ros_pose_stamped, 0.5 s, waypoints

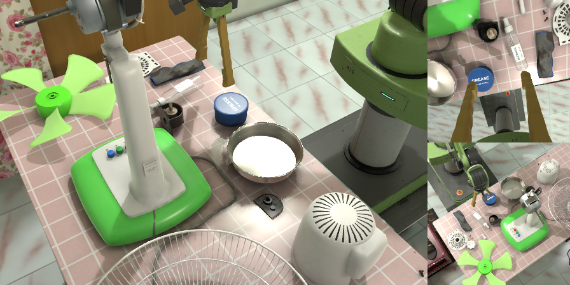R 619 -76 103, 0 0 -100, 0 -100 0, 96. Camera 1014 554 643, -37 -59 -72, -85 53 0
pose: {position: {x: 0.6186, y: -0.0756, z: 0.1026}, orientation: {x: 1.000, y: 0.000, z: -0.001, w: 0.000}}
gripper: {position: 0.0960}

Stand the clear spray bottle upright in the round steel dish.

pose: {position: {x: 0.6391, y: -0.0945, z: 0.0946}, orientation: {x: 0.998, y: 0.031, z: -0.053, w: 0.004}}
gripper: {position: 0.0580}
